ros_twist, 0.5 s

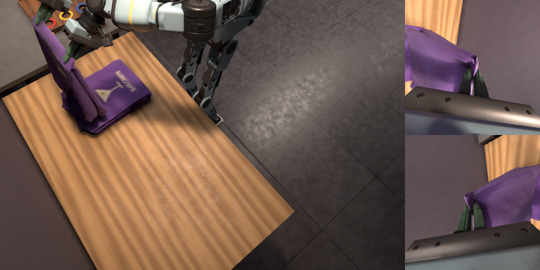R 653 -112 416, 81 2 -59, -59 0 -81, 7. L 649 106 417, 81 2 -58, 58 1 81, 8. Base. Camera 691 847 1114, -28 -33 -90, -78 62 1

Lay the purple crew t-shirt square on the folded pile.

right_twist: {linear: {x: 0.000, y: 0.000, z: 0.000}, angular: {x: 0.00, y: 0.00, z: 0.00}}
right_gripper: {position: 0.008}
left_twist: {linear: {x: 0.000, y: 0.000, z: 0.000}, angular: {x: 0.00, y: 0.00, z: 0.00}}
left_gripper: {position: 0.008}
cmd_vel: {linear: {x: -0.004, y: -0.012}, angular: {z: -0.010}}
